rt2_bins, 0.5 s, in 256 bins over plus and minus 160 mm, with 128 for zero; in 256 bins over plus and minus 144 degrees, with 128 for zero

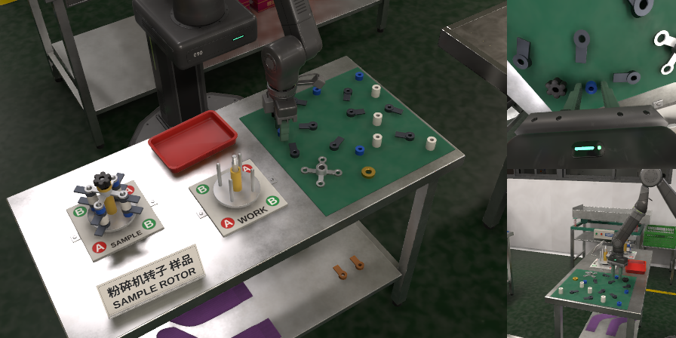R 516 -29 727, 0 0 -100, 94 -35 0, 36. Base. Camera 1450 -664 1802, -59 35 -73, 54 84 -3

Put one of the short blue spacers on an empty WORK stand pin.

0 127 128 128 128 128 128 221 128 128 128
